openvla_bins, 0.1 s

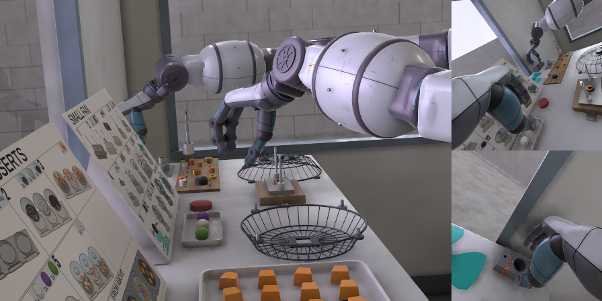R -285 -2 1662, -10 97 21, -99 -12 6, 65, tips 21 15 153, 34 101 155, 9 100 154. L 27 0 1191, -19 88 43, 68 44 -59, 40, tips 22 -28 153, 30 -88 154, 6 -88 154. Base. Camera 386, -5 -98 -20

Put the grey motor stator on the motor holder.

128 128 128 128 128 128 139 128 128 128 128 128 128 128 128 128 128 128 128 128 128 128 85 128 128 128 128 128 128 128 128 128 128 128 128
